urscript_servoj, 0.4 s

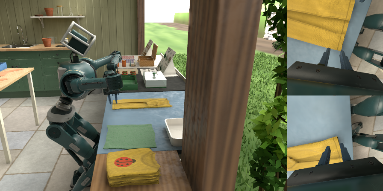R joints 103 35 -96 139 -88 77 14, 276 -69 859, 8 14 -99, -100 0 -8, 31. L joints 105 40 -96 140 93 -77 11, 284 88 866, 9 -14 -99, -100 -3 -9, 31. Torso joints 263. Base. Camera 372 -1655 1454, 7 94 -33, 100 -8 -1
servoj([1.8001, 0.6185, -1.6693, 2.4337, -1.5302, 1.3360, 0.2451]) # right
rq_move(182) # right
servoj([1.8261, 0.7037, -1.6715, 2.4496, 1.6281, -1.3437, 0.1943]) # left
rq_move(182) # left
set_torso([0.263])
set_base([0.000, 0.000, 0.0000])

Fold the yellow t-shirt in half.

servoj([1.7501, 0.5859, -1.7324, 2.4323, -1.6350, 1.3052, 0.2806]) # right
servoj([1.7755, 0.6481, -1.7558, 2.4704, 1.4988, -1.2953, 0.2803]) # left
set_base([0.000, 0.000, -0.0001])
